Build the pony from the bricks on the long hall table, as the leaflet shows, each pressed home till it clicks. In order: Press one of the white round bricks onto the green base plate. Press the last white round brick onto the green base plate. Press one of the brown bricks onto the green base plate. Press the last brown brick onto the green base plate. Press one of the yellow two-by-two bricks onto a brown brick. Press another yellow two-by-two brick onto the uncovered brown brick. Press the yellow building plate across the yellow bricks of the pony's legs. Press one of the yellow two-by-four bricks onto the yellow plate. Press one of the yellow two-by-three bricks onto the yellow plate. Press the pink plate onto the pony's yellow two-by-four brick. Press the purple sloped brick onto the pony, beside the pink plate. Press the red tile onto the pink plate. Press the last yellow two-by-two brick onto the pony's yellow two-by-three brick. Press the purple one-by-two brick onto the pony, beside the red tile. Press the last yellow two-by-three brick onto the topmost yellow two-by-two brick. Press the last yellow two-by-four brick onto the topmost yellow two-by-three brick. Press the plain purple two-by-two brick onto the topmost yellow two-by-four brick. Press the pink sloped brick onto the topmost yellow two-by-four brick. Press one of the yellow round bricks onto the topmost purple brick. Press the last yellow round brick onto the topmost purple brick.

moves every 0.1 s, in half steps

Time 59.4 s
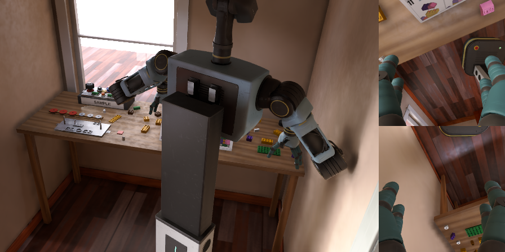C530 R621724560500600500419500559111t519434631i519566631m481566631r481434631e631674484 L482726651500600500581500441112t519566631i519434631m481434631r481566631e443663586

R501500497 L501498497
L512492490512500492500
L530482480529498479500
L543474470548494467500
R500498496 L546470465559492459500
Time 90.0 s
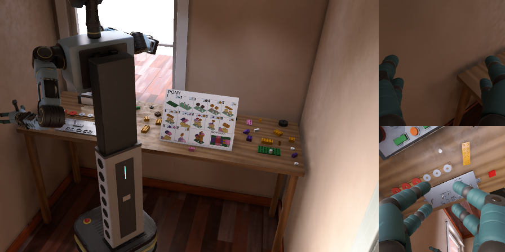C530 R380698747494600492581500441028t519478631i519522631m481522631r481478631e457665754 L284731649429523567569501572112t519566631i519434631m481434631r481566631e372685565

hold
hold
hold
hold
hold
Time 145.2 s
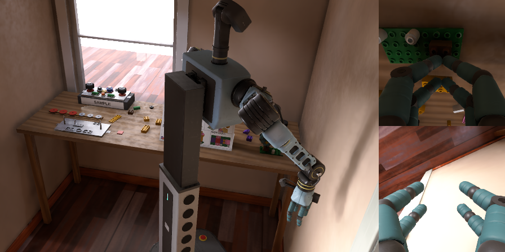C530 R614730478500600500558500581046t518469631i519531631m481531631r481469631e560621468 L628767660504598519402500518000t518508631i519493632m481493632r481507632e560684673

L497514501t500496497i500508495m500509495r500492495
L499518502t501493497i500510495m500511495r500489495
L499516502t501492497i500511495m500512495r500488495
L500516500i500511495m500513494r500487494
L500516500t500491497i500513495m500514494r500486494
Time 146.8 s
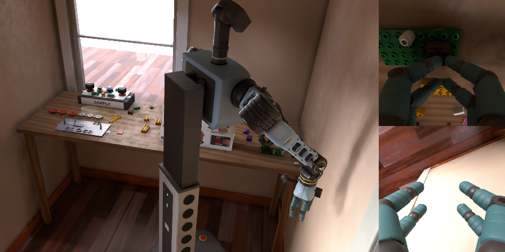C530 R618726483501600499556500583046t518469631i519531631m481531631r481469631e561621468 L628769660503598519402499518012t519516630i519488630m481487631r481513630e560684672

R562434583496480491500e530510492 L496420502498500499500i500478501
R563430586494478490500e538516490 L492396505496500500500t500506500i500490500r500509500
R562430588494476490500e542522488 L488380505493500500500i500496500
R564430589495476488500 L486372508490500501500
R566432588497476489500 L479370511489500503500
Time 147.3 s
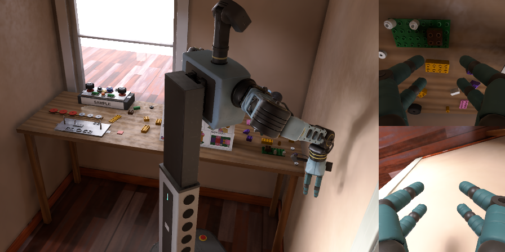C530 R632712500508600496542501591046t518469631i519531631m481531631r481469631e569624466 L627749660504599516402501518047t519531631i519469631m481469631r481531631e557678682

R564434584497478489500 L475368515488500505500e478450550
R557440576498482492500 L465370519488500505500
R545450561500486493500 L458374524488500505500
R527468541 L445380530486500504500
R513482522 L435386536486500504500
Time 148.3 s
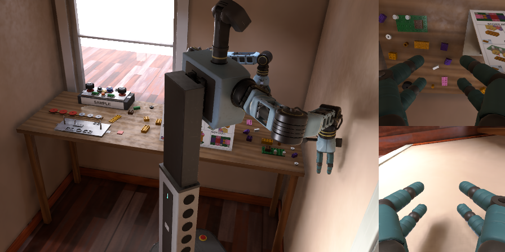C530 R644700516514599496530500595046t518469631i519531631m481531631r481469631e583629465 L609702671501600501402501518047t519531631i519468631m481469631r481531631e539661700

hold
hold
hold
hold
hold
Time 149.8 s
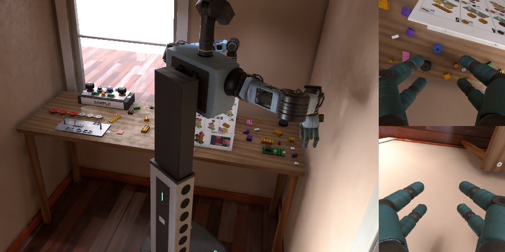C530 R643700561515599499508500600046t518469631i519531631m481531631r481469631e594629498 L572699705499600500400499496047t519531631i519468631m481469631r481531631e498660717

B498545566
B497548570
B497551574
B497553577
B496554579
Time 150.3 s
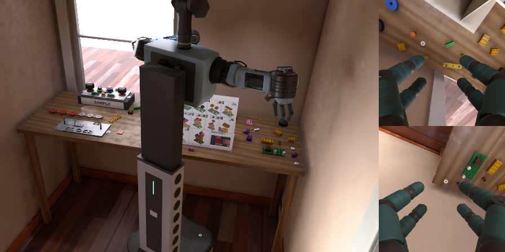C530 R625700620515599503478500598046t518469631i519531631m481531631r481469631e598629540 L514699736500600500406500466047t519531631i519468631m481469631r481531631e446660725

B496556581
B496557583
B496557584
B495557584
B496557583
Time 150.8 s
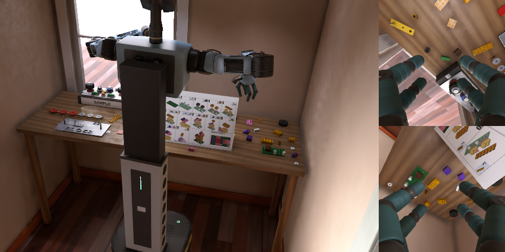C530 R588700672513599507449500586046t518469631i519531631m481531631r481469631e587629588 L446699748500600500421500438047t519531631i519468631m481469631r481531631e385660717

B496556582
B496555580
B496553577
B497551574
B497548571
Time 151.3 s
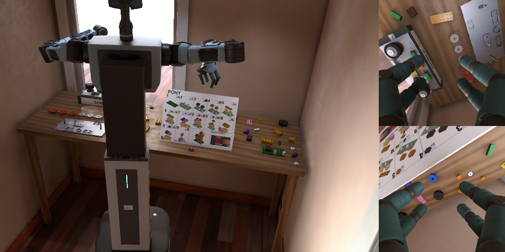C530 R540700709511599511426500567046t518469631i519531631m481531631r481469631e564629629 L382699739500600500443500418047t519531631i519468631m481469631r481531631e332660691

B498546567
B498543563
B498539558
B498535552
B499532546
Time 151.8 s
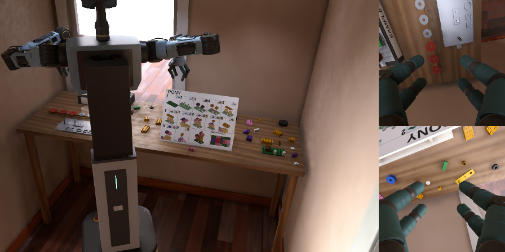C530 R498700726508599513413500549046t518469631i519531631m481531631r481469631e538629654 L338699721500600500462500407047t519531631i519468631m481469631r481531631e299660661

L505498497 B499527539
R503500499 B499523533
B500518526
B500513519
B500508512
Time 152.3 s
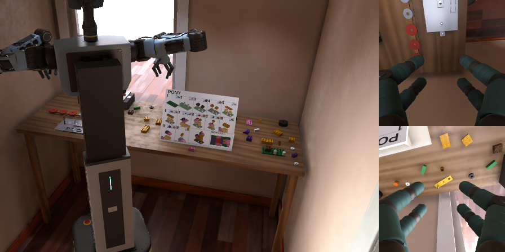C530 R478700730507599514408500540046t518469631i519531631m481531631r481469631e523629665 L318699709500600500472500404047t519531631i519468631m481469631r481531631e285660644

B500504506
hold
hold
hold
hold
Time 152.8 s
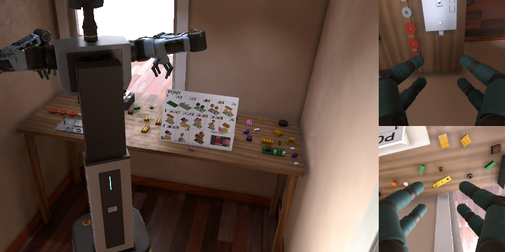C530 R477700731506599514408500539046t518469631i519531631m481531631r481469631e522629666 L318699708500600500473500404047t519531631i519468631m481469631r481531631e283660642

hold
R480516506500508500500
R457534515500518500500
R431548529500530500500
R409552539500540500500
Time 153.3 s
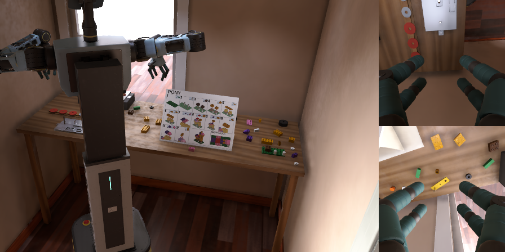C530 R472704733507599513411500547046t518469631i519531631m481531631r481469631e521632674 L318699708500600500473500404047t519531631i519468631m481469631r481531631e283660642

R393548545500548500500
R385542547502554501500
R383540547502558501500
R384546545502560501500
R392560542502562501500
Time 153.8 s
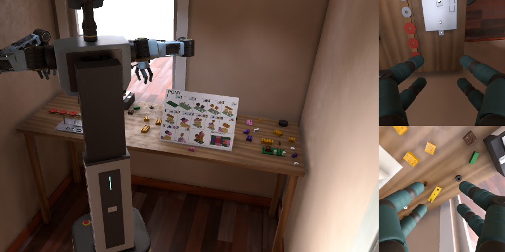C530 R447715744512599508438501579046t518469631i519531631m481531631r481469631e510650701 L318699708500600500473500404047t519531631i519468631m481469631r481531631e283660642

R400576539503562499500
R416594533503562499500e410568564
R432606528502562501500e418562548
R449616520502560501500
R460622514504558502500
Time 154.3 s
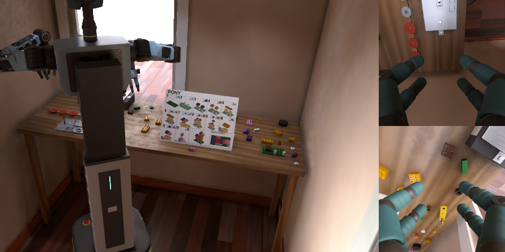C530 R431736751515599502478501597046t518469631i519531631m481531631r481469631e492664715 L318699708500600500473500404047t519531631i519468631m481469631r481531631e283660642

R471626511504554502500
R481624509504550502500
R488614506502542501500
R492594503502532501500
R497562501502520501500
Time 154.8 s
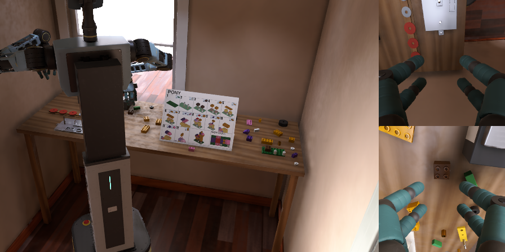C530 R427759752515599498509501600046t518469631i519531631m481531631r481469631e480676716 L318699708500600500473500404047t519531631i519468631m481469631r481531631e283660642

R500532500
hold
R503502499
hold
hold
hold
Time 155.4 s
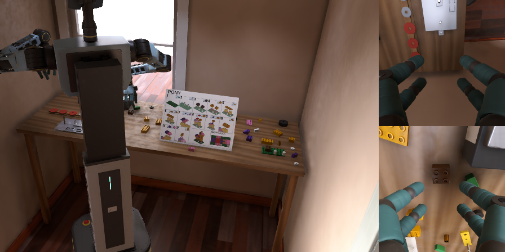C530 R427762752515599498511500599046t518469631i519531631m481531631r481469631e479678715 L318699708500600500473500404047t519531631i519468631m481469631r481531631e283660642

hold
R503498499
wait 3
R504518495501498498500t500501500i500499500m500499500r500501500
R510538494t500505499i500493499m500492499r500507499
R511550492t500501500i500499500m500499500r500501500
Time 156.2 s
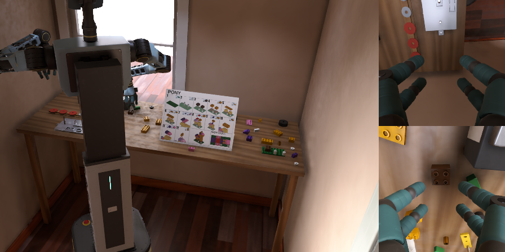C530 R428765752515599498511500599040t518471631i519528630m481527631r481472630e478678715 L318699708500600500473500404047t519531631i519468631m481469631r481531631e283660642

R510552494t500506499i500491499m500491499r500509499
R504544495t500499501i500502501m500502501r500498501
R504534497t500499500m500503500
R501522498
R501514498i500502500r500498500
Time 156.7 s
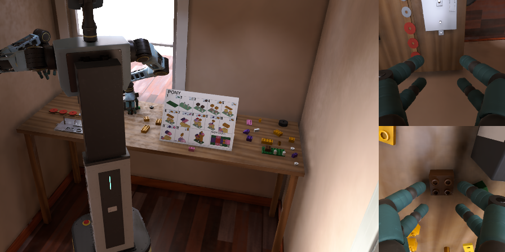C530 R429773752515599498510500599041t518471631i519529631m481529631r481471631e476682713 L318699708500600500473500404047t519531631i519468631m481469631r481531631e283660642

Rm500501500
hold
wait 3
Rt500510500i500495500m500490500r500505500
hold
Rt500505500i500495500m500495500r500505500
